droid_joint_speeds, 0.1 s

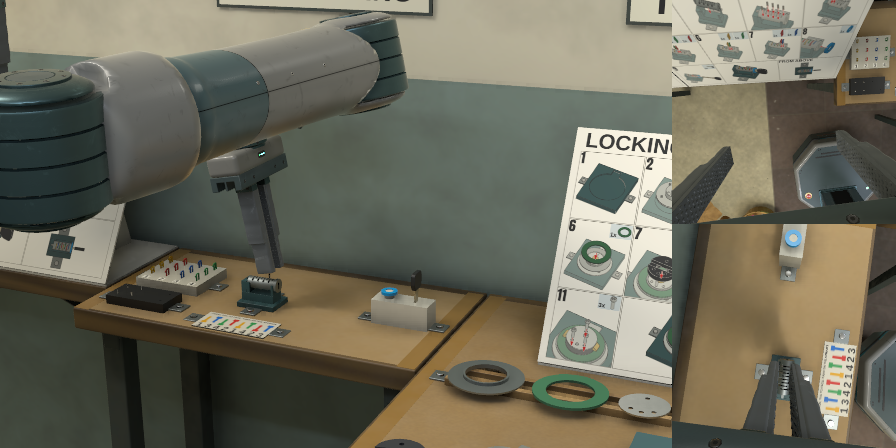R joints 92 20 -103 76 -91 88 -28, 697 -148 64, -2 -19 -98, -100 9 0, 14. L joints 115 44 -98 95 -72 97 -129, 613 272 306, 0 0 -100, 0 -100 0, 128. Torso joints 666. Camera -635 -754 590, 89 34 -31, 35 -94 -2

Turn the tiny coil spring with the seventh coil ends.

[0.00, 0.00, 0.00, 0.00, 0.00, 0.00, 0.00, 0.89, 0.00, 0.00, 0.00, 0.00, 0.00, 0.00, 0.00, 0.00, 0.000]
